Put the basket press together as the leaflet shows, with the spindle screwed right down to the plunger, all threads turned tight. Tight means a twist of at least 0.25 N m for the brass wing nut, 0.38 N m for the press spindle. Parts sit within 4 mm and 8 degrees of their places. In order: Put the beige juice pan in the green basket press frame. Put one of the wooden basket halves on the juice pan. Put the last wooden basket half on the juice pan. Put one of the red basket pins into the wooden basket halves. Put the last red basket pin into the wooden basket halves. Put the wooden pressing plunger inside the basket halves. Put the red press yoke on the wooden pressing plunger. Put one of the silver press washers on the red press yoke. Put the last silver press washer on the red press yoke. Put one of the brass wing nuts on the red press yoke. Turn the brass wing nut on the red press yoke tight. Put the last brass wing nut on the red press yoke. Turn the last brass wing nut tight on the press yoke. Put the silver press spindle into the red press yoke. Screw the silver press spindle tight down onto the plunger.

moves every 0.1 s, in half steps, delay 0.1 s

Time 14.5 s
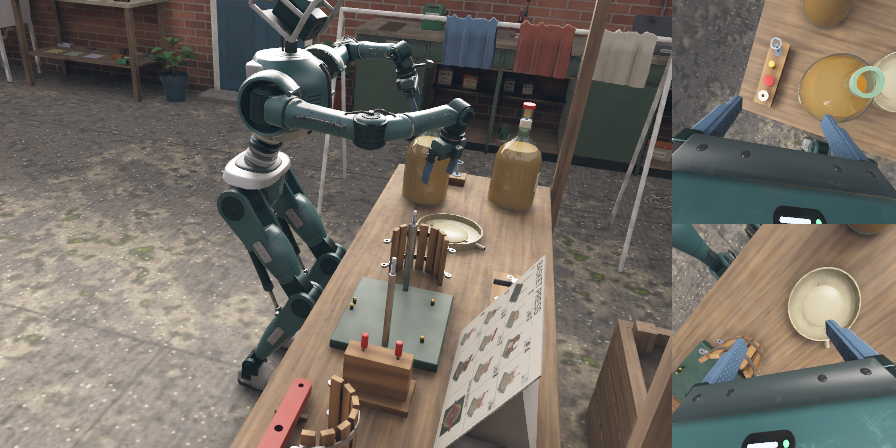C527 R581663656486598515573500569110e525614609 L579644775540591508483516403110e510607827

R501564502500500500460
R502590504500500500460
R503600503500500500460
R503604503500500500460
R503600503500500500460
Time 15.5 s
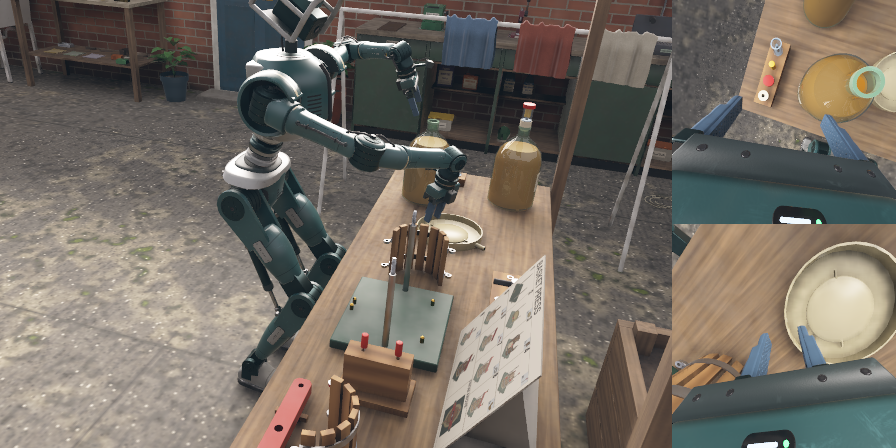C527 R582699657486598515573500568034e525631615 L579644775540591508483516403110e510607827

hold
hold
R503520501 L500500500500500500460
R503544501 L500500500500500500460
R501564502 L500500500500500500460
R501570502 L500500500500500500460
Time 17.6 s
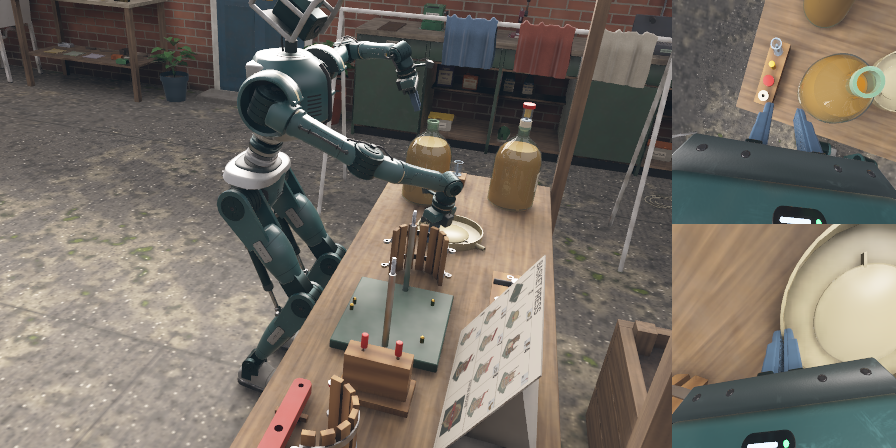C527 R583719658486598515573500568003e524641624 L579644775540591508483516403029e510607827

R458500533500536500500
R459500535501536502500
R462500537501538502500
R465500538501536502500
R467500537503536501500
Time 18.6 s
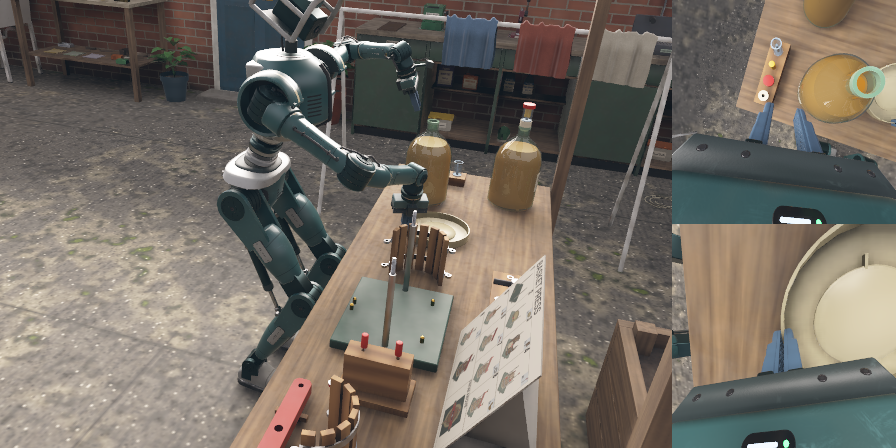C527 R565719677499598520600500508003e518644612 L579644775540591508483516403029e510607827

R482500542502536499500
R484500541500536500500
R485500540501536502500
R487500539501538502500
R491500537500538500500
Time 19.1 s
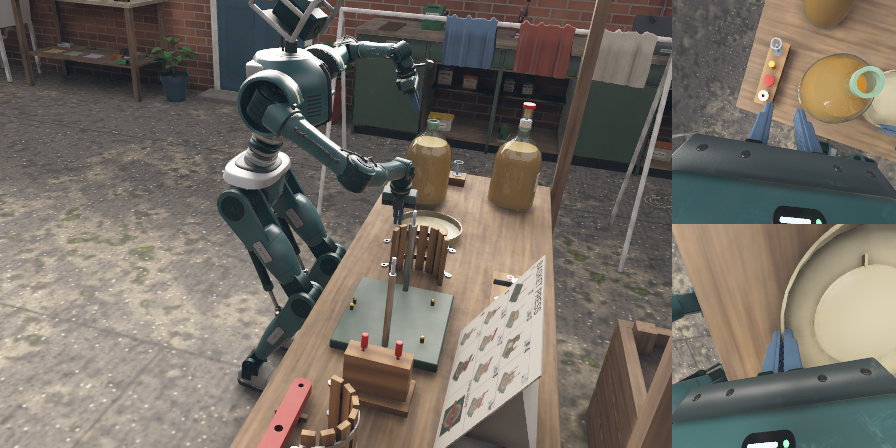C527 R560719688506598520596500474003e518647615 L579644775540591508483516403029e510607827

R495500537500536500500
R501500535500536500500
R508500532500536500500
R515500528500538500500
R521500526500536500500
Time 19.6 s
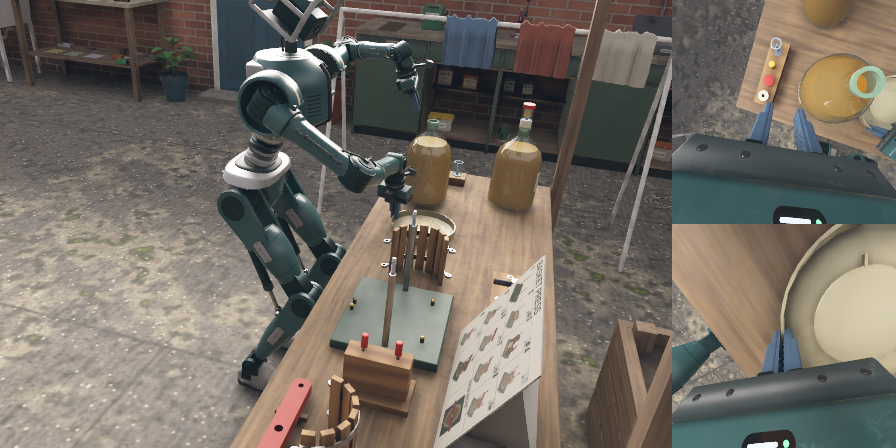C527 R559719698512598517581500442003e519650623 L579644775540591508483516403029e510607827

R524500524500536500500
R525500521500538500500
R526500519500538500500
R528500518499536498500
R530500517499536498500
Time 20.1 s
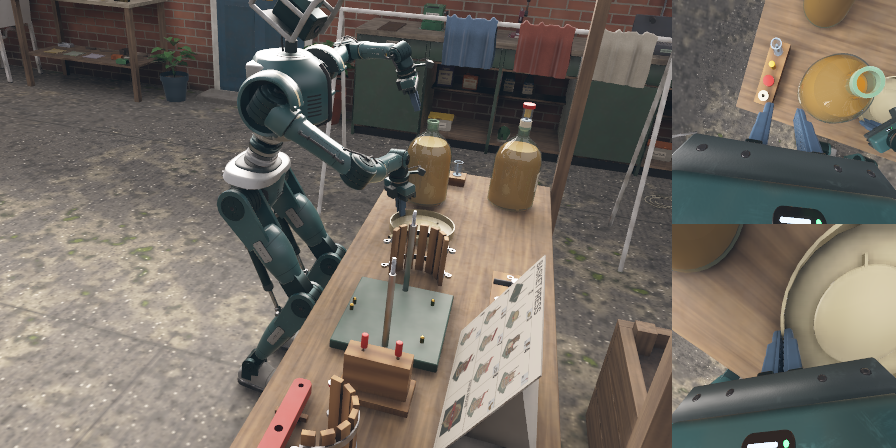C527 R566719704517598512556500417003e520652633 L579644775540591508483516403029e510607827

R531500514500536500500
R533500514502538499500
R531500510499534498500
R519500507499520498500
R507500501499508498527
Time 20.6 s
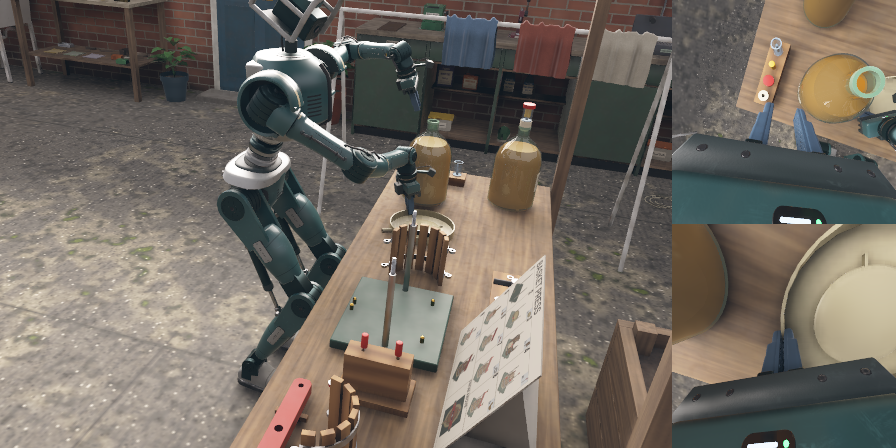C527 R574719708519598505525500403003e521652644 L579644775540591508483516403029e510607827

hold
hold
hold
hold
hold
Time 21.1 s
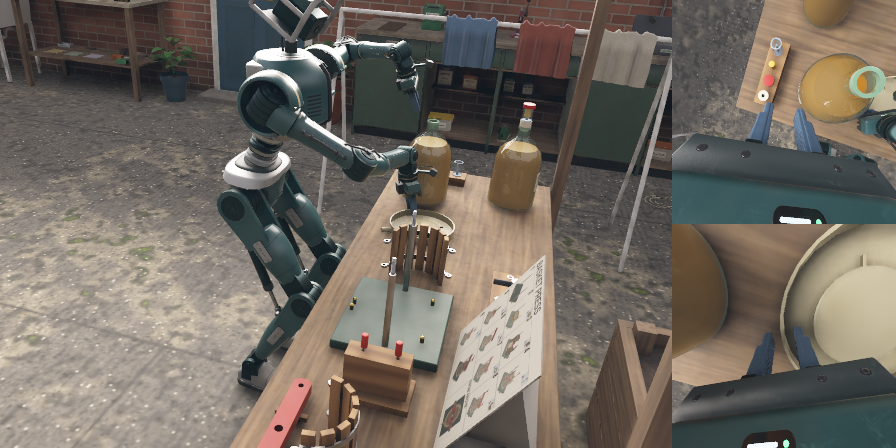C527 R575719708520598504522500402030e521651645 L579644775540591508483516403029e510607827

R500494500 L498500496
R500466500 L490504474498498501500
R499438494501498497500 L480506448497496499500
R496434462502496495500 L470510426497494499500
R491442429503496492500 L464512413497492499500
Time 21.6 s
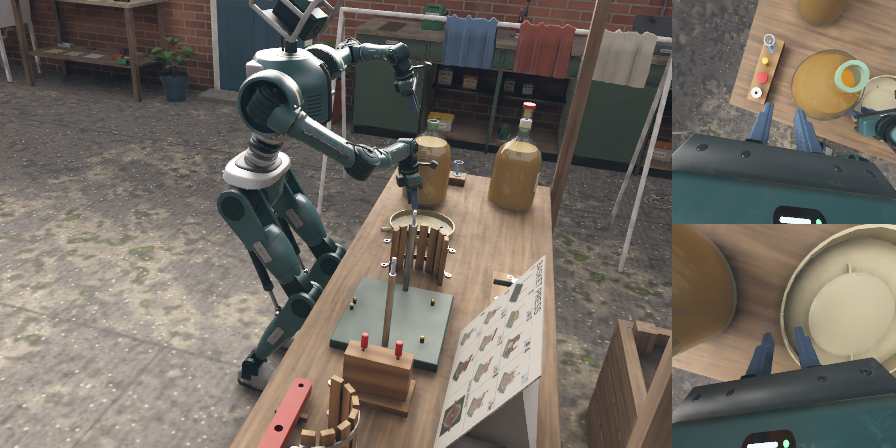C527 R575712708521598505523500403030e523649642 L577645770540591507485515402029e513609826

R489462406503496492500 L464512409496492500500
R486480398503496492500 L463512407495492498500
R486490394502496490500 L462512409495492498500e593536430
R485496392502496490500 L462514408496492500500e593516420
R485500392503496492500 L465518410496492500500e584496415
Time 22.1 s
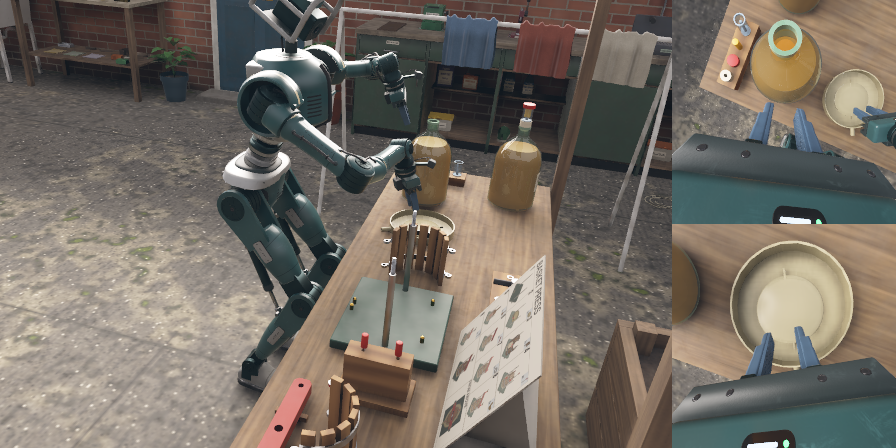C527 R571702680531595508527500404030e518647614 L566649742540591507493510401029e537619813

R485500392505496491500 L465524410496492500500e577480409
R486502394504496489500 L466536417496492500500e565478412
R486500398502496490500 L467548420495492498500e555478410
R488500422502496495500 L470560430495492498500e544484414
R494500450502498495500 L475570441496492500500e533486419
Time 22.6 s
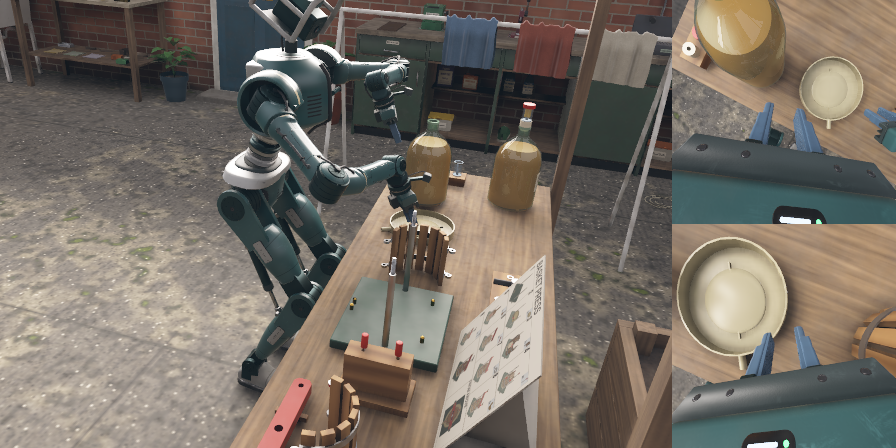C527 R568702652539591512530500405030e500643589 L557659719541591506501507400029e557615788

R497502475 L481582454496492500500e523514436
R498500492500500500500 L486588465496492500500e512542450
L489596476493492499500
L491596486495492498500
L495596494496492500500
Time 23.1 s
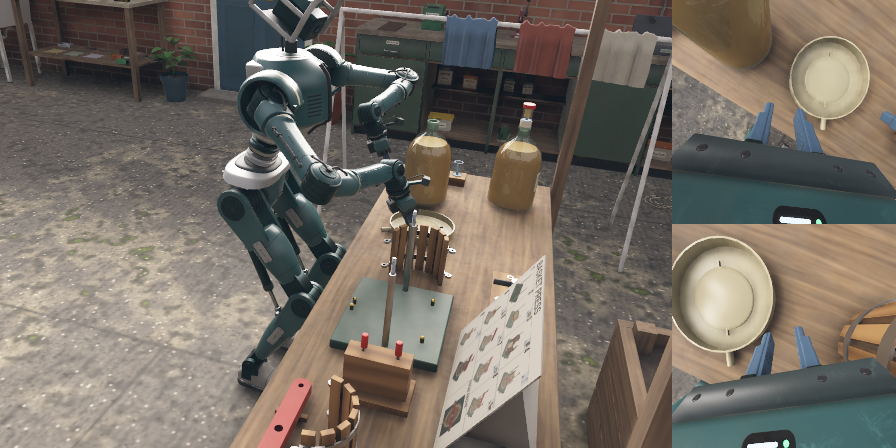C527 R567702647540591513531500405030e495642584 L553683709541591506509503400029e563621772

L498592496496494500500
L499572498496496500500
L497544499497496499500e495522498
L498522501e498508496
hold
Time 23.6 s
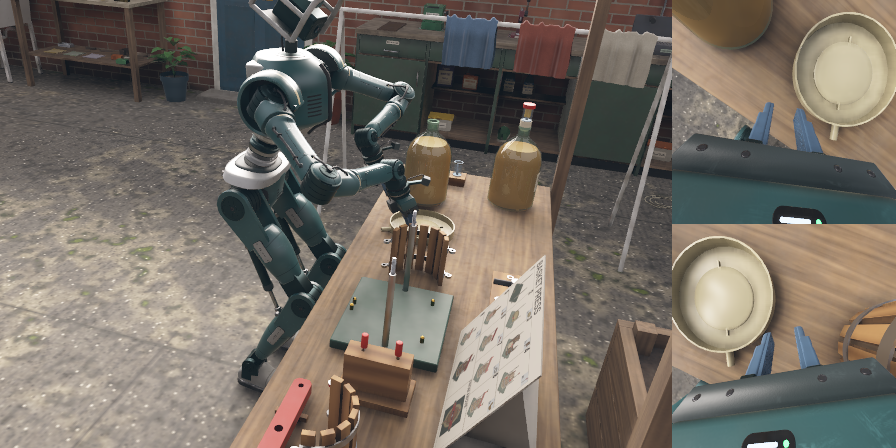C527 R567702647540591513531500405030e495642584 L552702708542591506515500401029e560634770

hold
hold
hold
R508506507500510500500 L512506497500492500500
R515514513500520500500 L522514494500482500500
R520518519500526500500 L530520493500474500500
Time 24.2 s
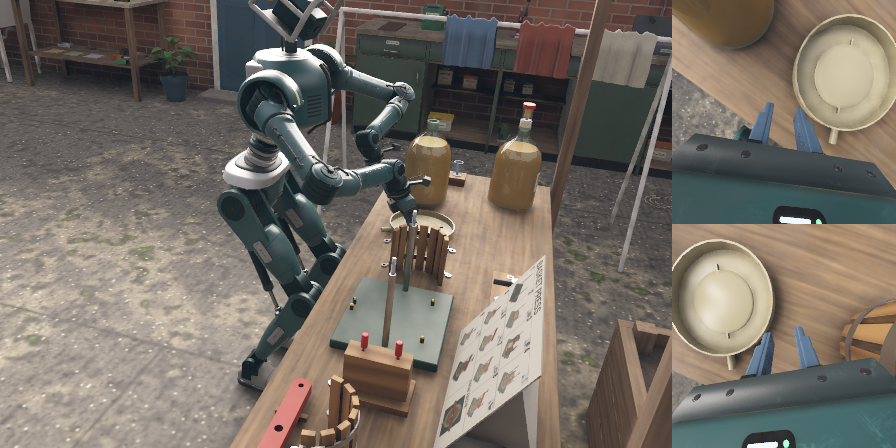C527 R568703648541591511526500403030e496642585 L554703707541591508519500402029e560634769

R523522520500532500500 L534522493497470499500
R523524525499534498500 L538524491497468499500
R522524523499536498500 L535526490500468500500
R521526521500536500500 L532530492500470500500
R519530518500532500500 L525534493499474498500
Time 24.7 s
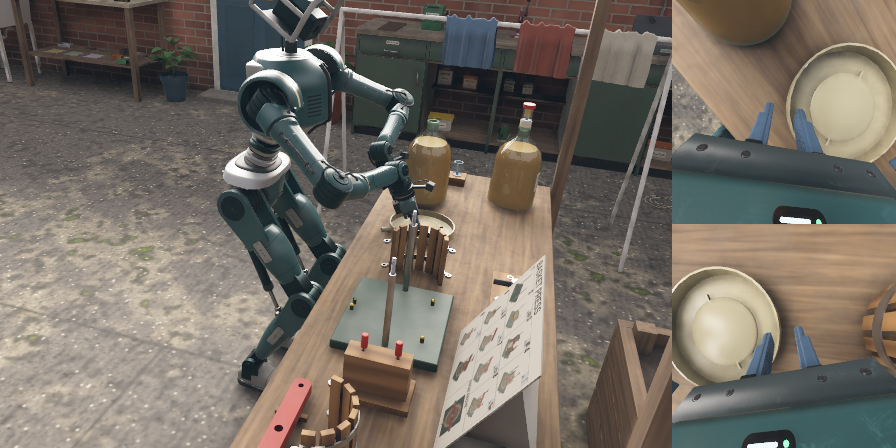C527 R574709654543590498495500400030e503650596 L563710705538591519546500411029e560639765

R511538510499518498500 L514540498499484498500e495516485
R503542503499506498500 L504540498
R499536498 L500532500
R498524501500500500500 L500520500
L499510498
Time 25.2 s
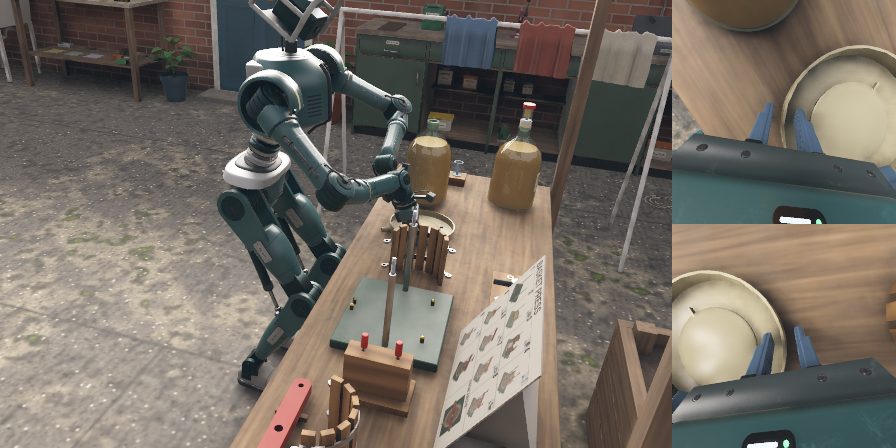C527 R576719655542590493483500401030e505655603 L566719705536590523555499416029e558644762

hold
R500500500 L500500500
R502500499500500500470 L500500500500500500470
hold
R500500500
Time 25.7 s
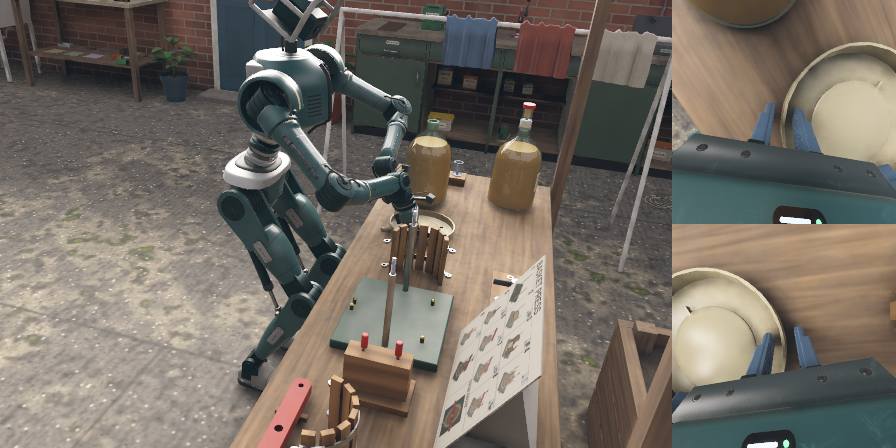C527 R576720656542590493483500401025e505656604 L566720705536590522554499416022e558644761

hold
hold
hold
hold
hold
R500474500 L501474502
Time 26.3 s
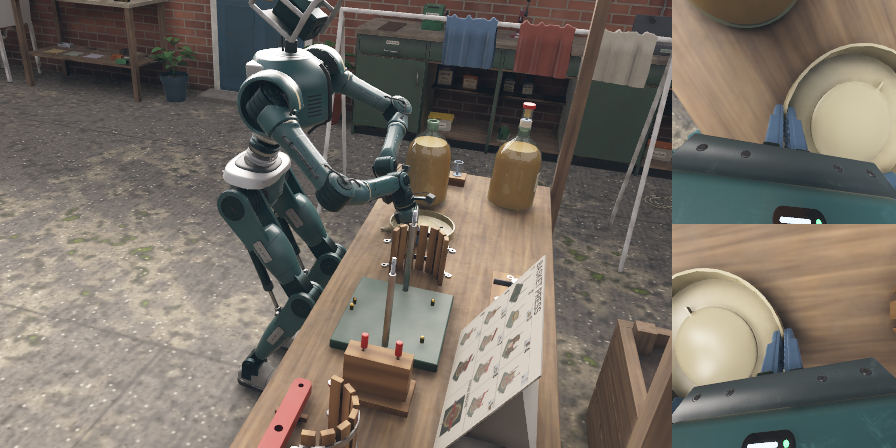C527 R576720656542590492483500402004e505656604 L566720705536590523555499417004e558645761

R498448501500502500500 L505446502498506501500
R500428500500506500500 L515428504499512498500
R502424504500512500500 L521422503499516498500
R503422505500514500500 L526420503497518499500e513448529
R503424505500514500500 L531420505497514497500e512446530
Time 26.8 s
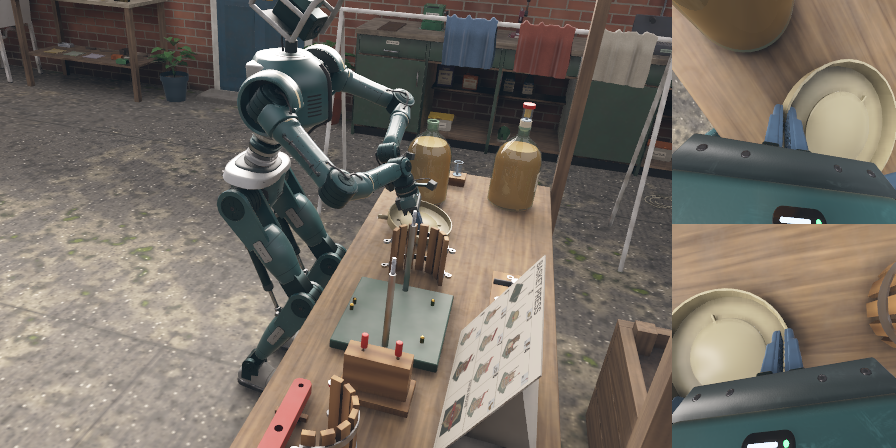C527 R576706656541591490477500403000e507652602 L568707706536591521549501413006e560637765

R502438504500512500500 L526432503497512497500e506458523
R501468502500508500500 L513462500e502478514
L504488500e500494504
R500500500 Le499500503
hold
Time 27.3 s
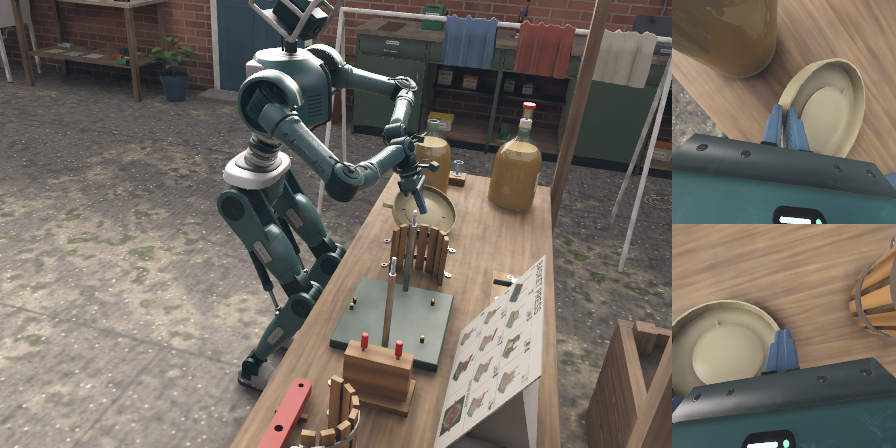C527 R576694657540591487469500405000e510648603 L573694707538591518541500409008e562629770

R500500500500500500530 L500496500500500500500
R497508499500502500500 L497510499
R494520501 L497532497
R490530502500504500500 L495548498
R489532501500506500500 L495552498497500499500
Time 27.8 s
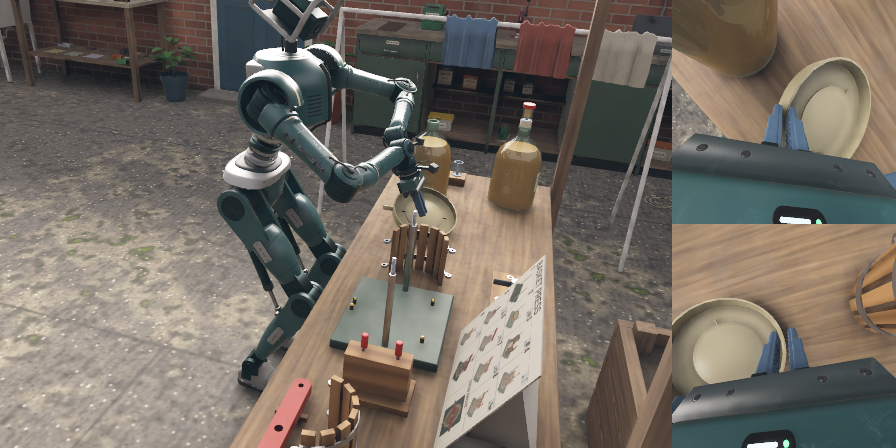C527 R575696657540591486468500405017e510649603 L573697707537591518541501409006e562631769

R489532501 L496554495
R491530500500504500500 L496552495
R489528501500506500500 L495546498497502499500
R490528502 L497536499
R494522501500502500500 L498526501
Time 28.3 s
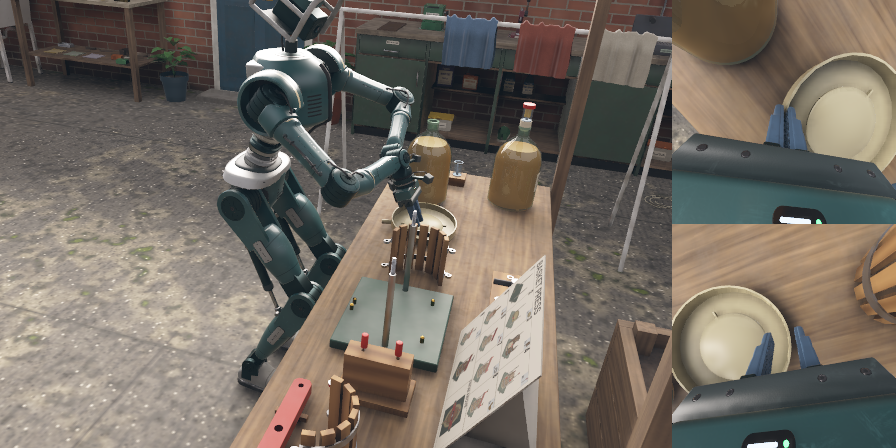C527 R573704657539591484463500407030e507653604 L572712706538591517541500409003e559638767

R496516500500502500500 L499520498
L499514498
R498502501 L499506498e503498492
L500502500
hold
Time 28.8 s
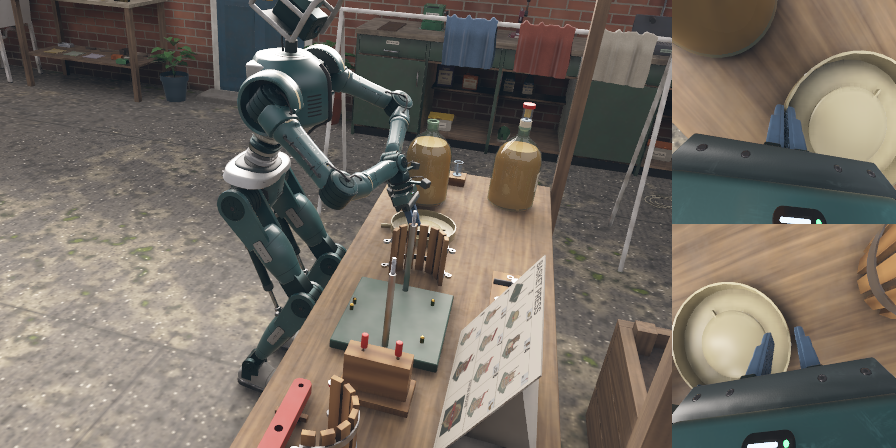C527 R572708657539591484462500407030e507655605 L572718706538591517541500409003e559641766

hold
hold
hold
R497520497502504499500 L500500500502500499515
R493540494
R494548496502502499500
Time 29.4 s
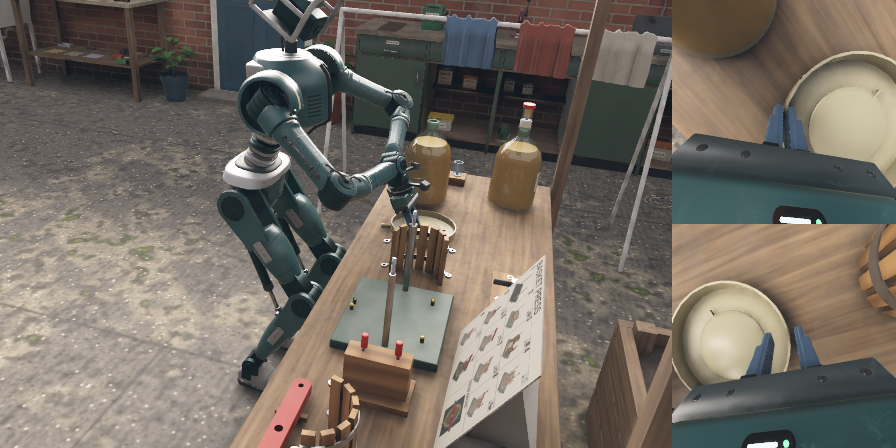C527 R571711657539591484461501408030e506656605 L572718706538591517541500409010e559640766

R497544499 L498502501
R498532501 L501508502500508500500
R500518500 L503514501501516497500
R500508500 L503510501501512497500
hold
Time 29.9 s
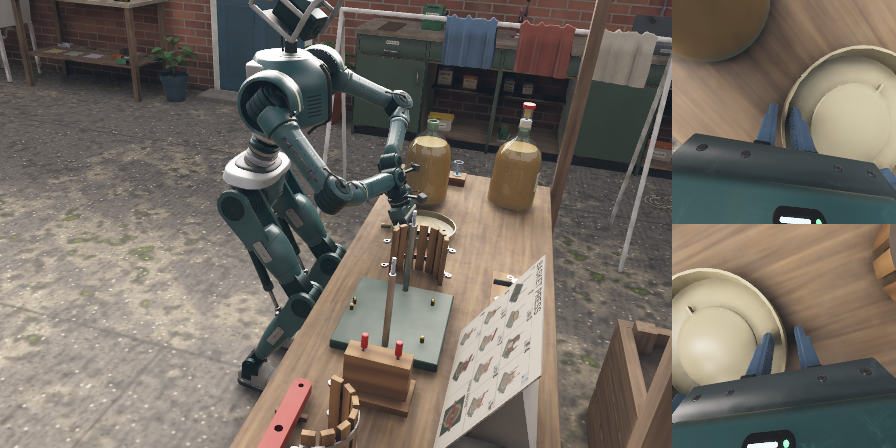C527 R571720656539591484460501408030e504659606 L572720707540590515535500406018e559641766

R500500500
R500500500500500500470 L500498500500500500482
hold
hold
hold
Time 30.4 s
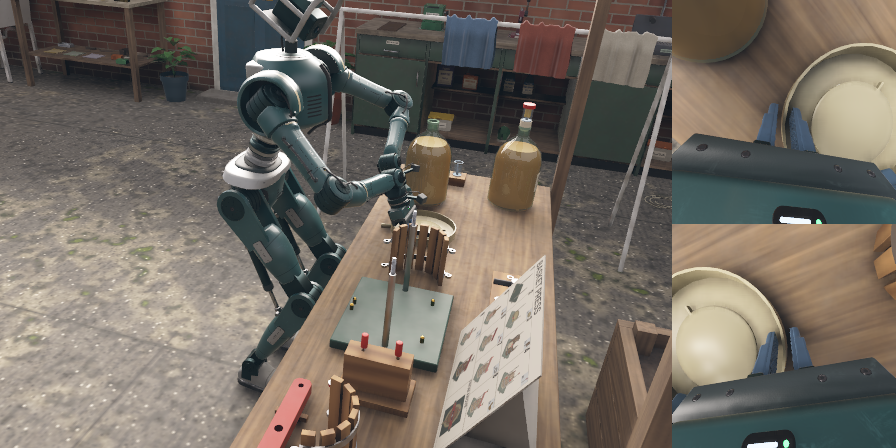C527 R571720656539591484460501408014e503659606 L572720706540590515534500406018e559641766

hold
hold
hold
hold
hold
hold
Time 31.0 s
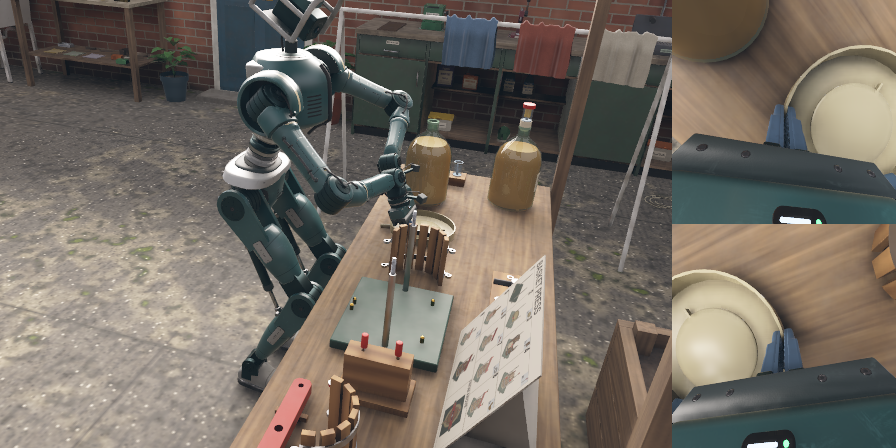C527 R571720656539591483459501409004e504659606 L572720707540590515535500406004e559641766

R501474502 L502476499500504500500
R499448503502498499500 L504450500500506500500
R502422504501502497500 L509426500499508498500
R498412505501506497500 L512416503499510498500
R501408506501506497500 L517412503499510498500e510446522
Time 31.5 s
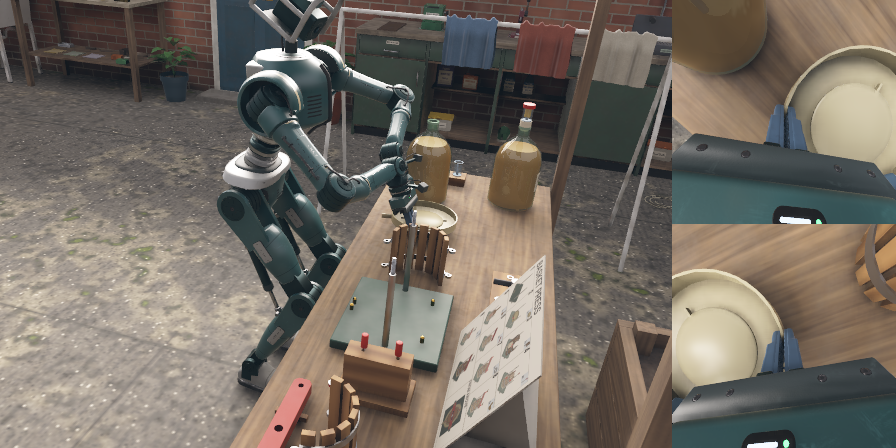C527 R570711656538591483458500409004e505657605 L573711707540590514532500405004e560636769

R505408506502506499500e524462495 L521412502500510500500
R507410506502506499500e534446493 L523412502500512500500
R510410507501508497500e535442495 L523414502500512500500
R511410506501508497500e536434497 L526414503499512498500
R512412508502506499500e536422497 L528414503501510497500
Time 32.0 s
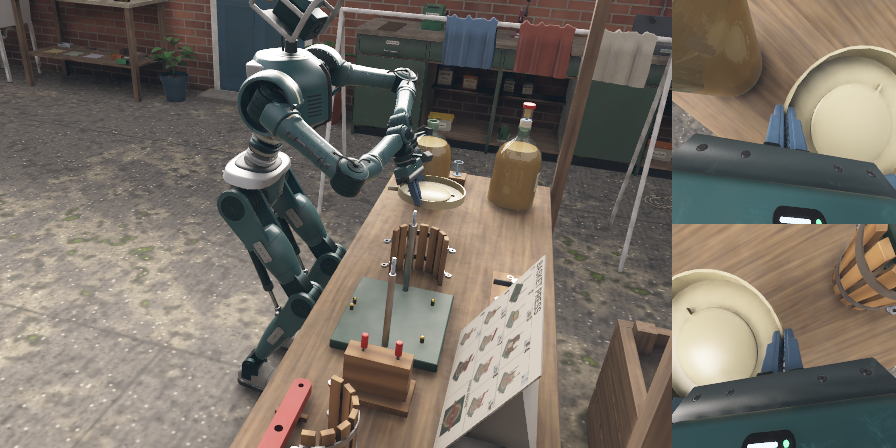C527 R571684658537591479449500414004e513645605 L579684708541591510523500403004e562622775

R514412507502506499500e531426501 L530414504502510499500
R514412507501508497500e526430503 L530416504500510500500
R514414507503508497500e523414502 L530416504500510500500
R516414506501506497500e518402501 L532414503502512499500
R516414506501506497500e514400507 L531416501501510497500
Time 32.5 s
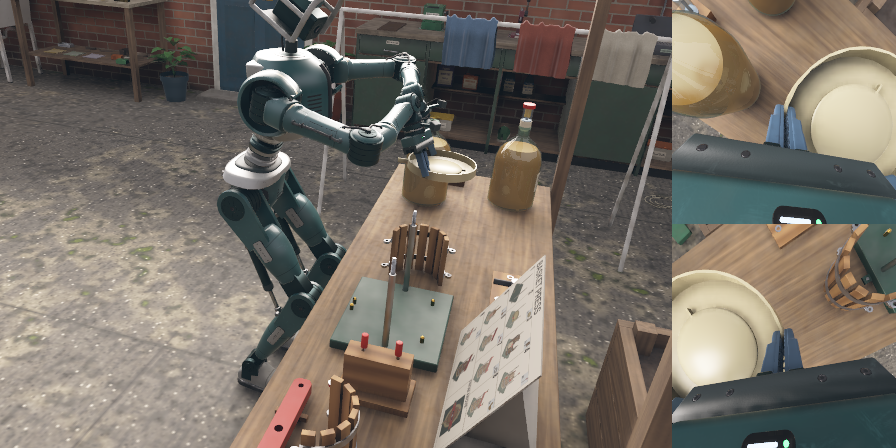C527 R575661660534591476442500418004e522624606 L587661708542591506515500401004e561610779

R516420506501506497500e508412512 L529422502499510498500e497482503
R511438506501504497500e504442509 L521440503500508500500e495480504
R509456505501502497500e501470506 L514460502500506500500e496478506
R505478502e500488500 L507480501e496484502
Le498496505
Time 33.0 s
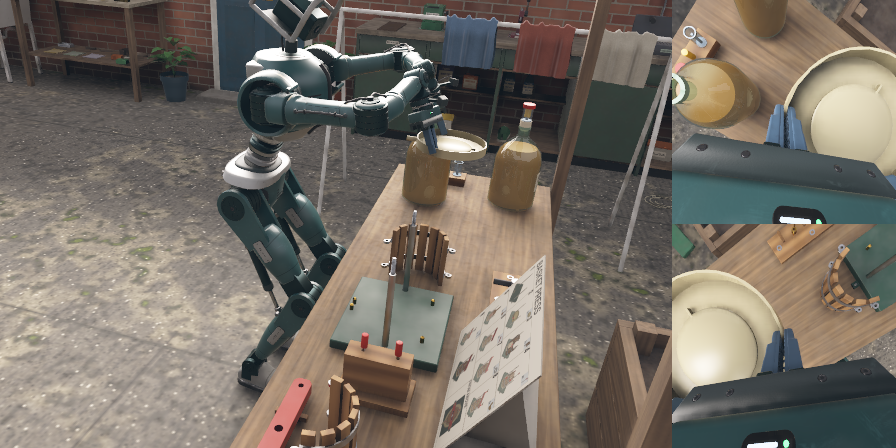C527 R578645661533591474438500422004e525605610 L593645709542591504509500400004e560603781

hold
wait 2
B500499500
B500497500
L499498498 B499494500
B499491500
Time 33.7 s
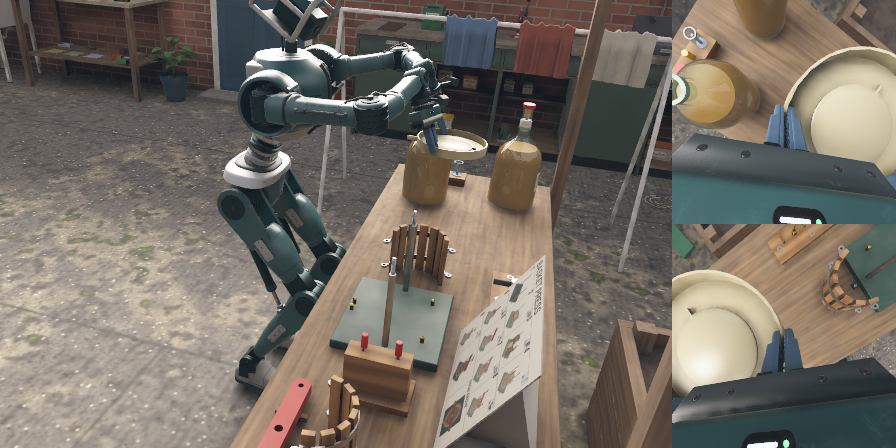C527 R578645661533591474438500422004e525604609 L593645709542591504509500400004e560602780

R497496499 B499489500
B499486500
B499484500
L500498500 B499482500
B499480500
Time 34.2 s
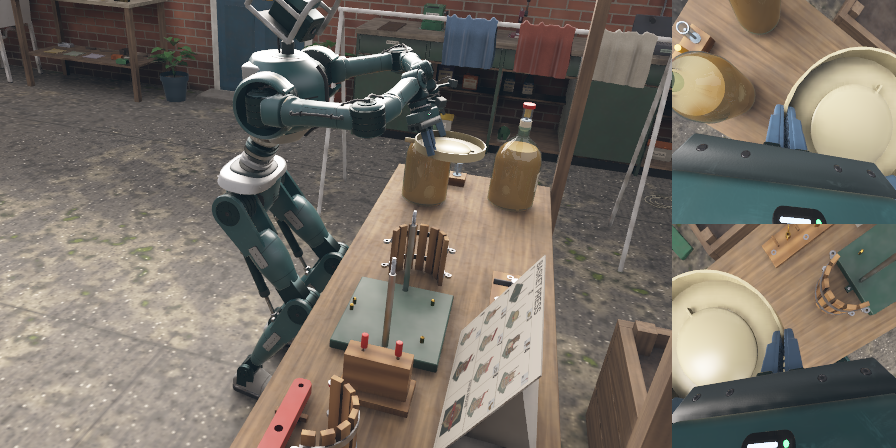C527 R576645654533591474438500422004e522604603 L591645702542591504509500400004e558602774

B498478500
B498476499
B498474499
B498472500
B498470500
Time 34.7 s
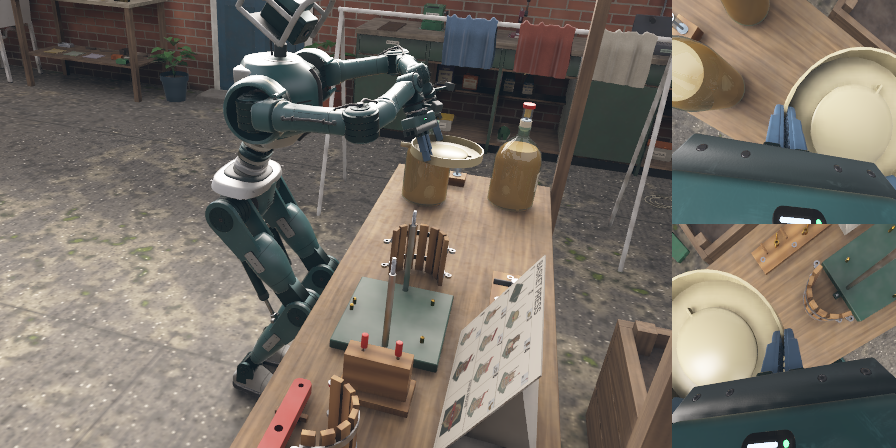C527 R571645643533591474437500422004e518604591 L586645690542591503509500400003e553602762

B498468500
B497467500
B497466500
B497465499
B497464499
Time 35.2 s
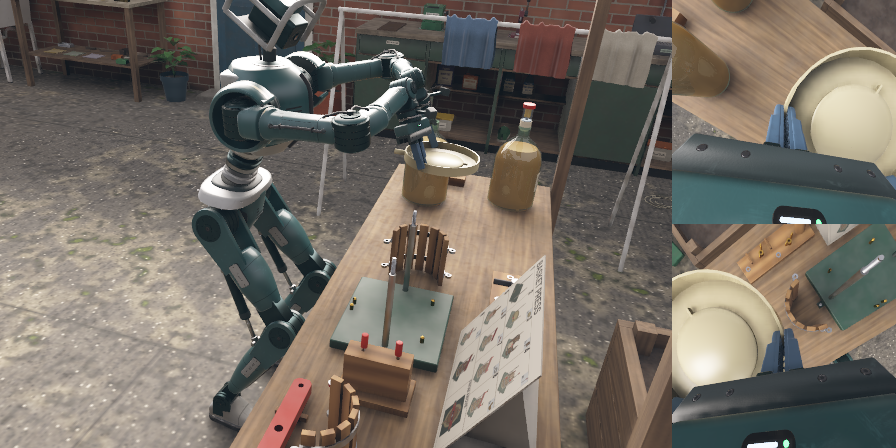C527 R565645626533591474437500422004e511604575 L580645674542591504509500400003e547602746

B497462500
B498462500
B497461500
B497460499
B497460500
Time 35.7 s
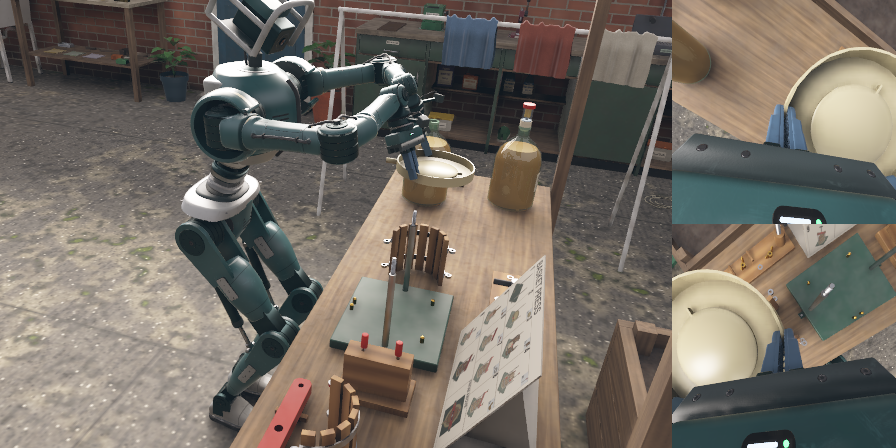C527 R558645609533591473437500422004e504604555 L573645657542591503508500400003e540602726

B497460500
B497461500
B497461499
R500496500 B497461499
B497461500
